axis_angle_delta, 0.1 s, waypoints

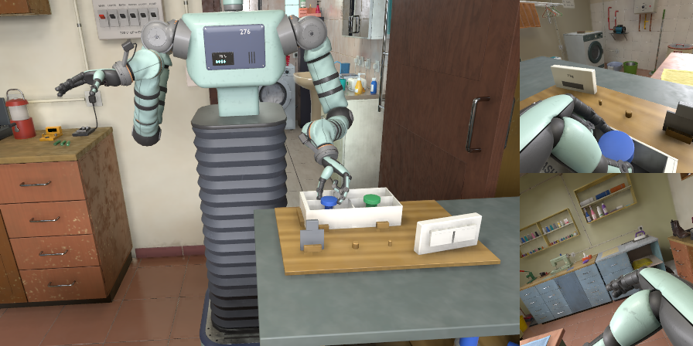R 371 -383 1224, 87 -35 -36, -35 -93 5, 81, tips 13 -10 103, 18 89 104, 3 90 105. L 453 232 944, 54 -38 -75, -57 -82 1, 28, tips 12 -10 105, 12 -63 105, 5 -38 53. Base. Camera 1344 40 1357, -94 2 -35, 3 100 -4

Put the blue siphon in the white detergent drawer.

right position: 0.0 0.0 0.0
left position: -0.1 0.0 0.6; rotation: 0.67 0.14 0.73 0.7; gripper: 3.7; thumb: 0.0 0.6 0.0; index: 0.0 -0.9 0.0; middle: 0.0 0.1 0.5
base: 0.0 0.0 0.0
